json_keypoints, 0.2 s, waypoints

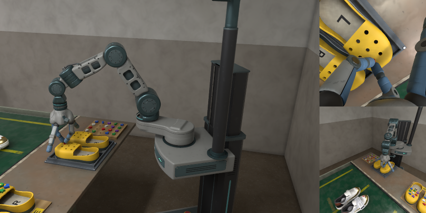R 585 -132 73, 0 0 -100, 88 -47 0, 0, tips 0 -7 158, 121 0 141, 0 8 158, -121 0 141. Base. Camera 451 1114 722, -24 -90 -37, -97 25 2
{"arm": {"points": [585.0, -132.7, 193.1, 576.4, -127.5, 73.1, 594.0, -137.0, 73.1], "thumb": [0.0, -6.9, 157.6], "index": [120.7, 0.0, 141.1], "middle": [0.0, 7.8, 157.6], "ring": [-120.5, 0.0, 141.0]}, "base": [0.0, 0.0, 0.000]}

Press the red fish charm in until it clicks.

{"arm": {"points": [584.5, -132.9, 184.5, 575.8, -127.7, 64.5, 593.4, -137.2, 64.5], "thumb": [0.0, -2.6, 155.5], "index": [115.9, 0.0, 144.9], "middle": [0.0, -0.2, 154.0], "ring": [-114.6, 0.0, 145.9]}}
